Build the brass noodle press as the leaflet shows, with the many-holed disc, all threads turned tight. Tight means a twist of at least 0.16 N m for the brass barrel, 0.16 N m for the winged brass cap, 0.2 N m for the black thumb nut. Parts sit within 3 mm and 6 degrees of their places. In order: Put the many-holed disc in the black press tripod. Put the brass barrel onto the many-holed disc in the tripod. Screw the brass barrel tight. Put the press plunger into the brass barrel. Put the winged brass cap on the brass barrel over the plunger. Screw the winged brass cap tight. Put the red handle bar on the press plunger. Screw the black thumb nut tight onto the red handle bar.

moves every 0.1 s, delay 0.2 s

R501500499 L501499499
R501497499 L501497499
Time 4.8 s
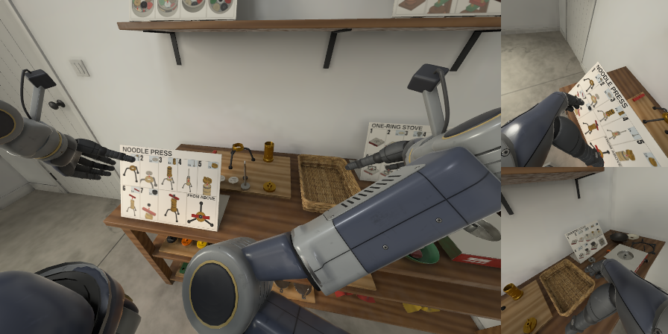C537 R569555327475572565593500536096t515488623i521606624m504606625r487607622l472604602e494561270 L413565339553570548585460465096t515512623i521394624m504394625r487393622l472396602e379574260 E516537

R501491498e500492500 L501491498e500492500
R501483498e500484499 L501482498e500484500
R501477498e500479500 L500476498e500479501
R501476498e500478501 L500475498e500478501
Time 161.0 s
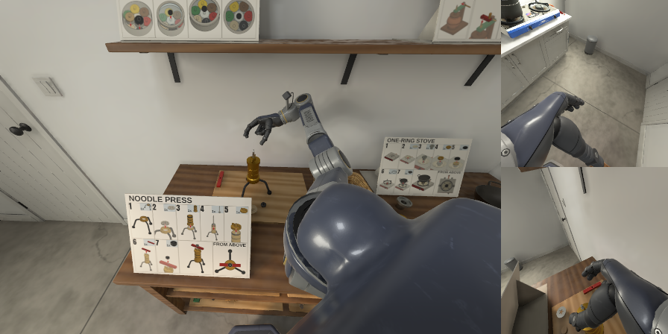C540 R505591403447564444428501569073t515503624i524590625m507590625r490540566l478540559e558578341 L360565202482570569570460559096t515512623i521394624m504394625r487393622l472396602e415574135 E453540

B530521524
B539529531
B544533535
B545534536
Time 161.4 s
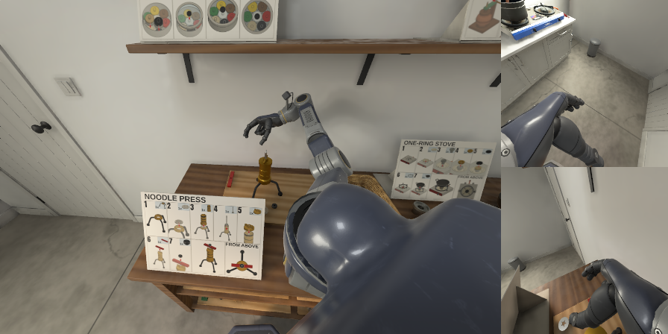C540 R504591403447564445428500569073t515503624i524590625m507590625r490540566l478540559e560579340 L360564202481570569570461559096t515512623i521394624m504394625r487393622l472396602e414574136 E453540

B542531534
B534525528
B524517519
B512509510
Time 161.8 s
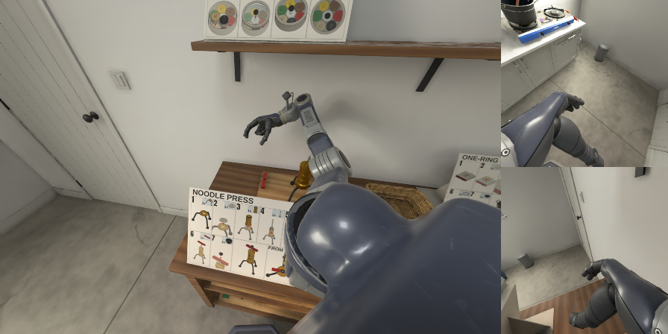C540 R505591403448564444428501569073t515503624i524590625m507590625r490540566l478540559e563578340 L361565202482570569570460559096t515512623i521394624m504394625r487393622l472396602e418574135 E453540

hold
hold
hold
hold
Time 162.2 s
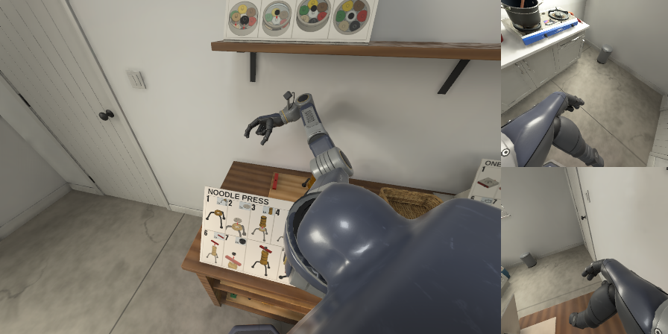C540 R506591403447564444428501569073t515503624i524590625m507590625r490540566l478540559e559579341 L361565202482570569570460559096t515512623i521394624m504394625r487393622l472396602e416574134 E453540

hold
hold
hold
hold
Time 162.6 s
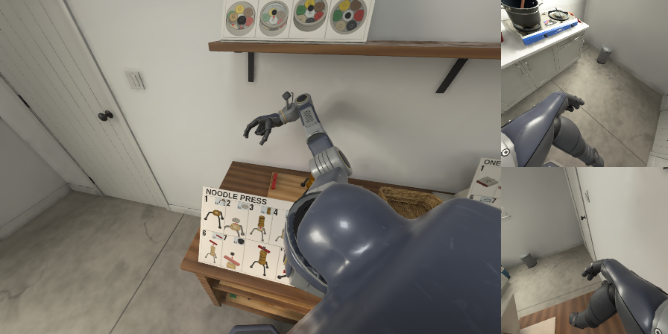C540 R504591403447564444428501569073t515503624i524590625m507590625r490540566l478540559e558578341 L360565202482570569570460559096t515512623i521394624m504394625r487393622l472396602e415574135 E453540

hold
hold
hold
Re493505503
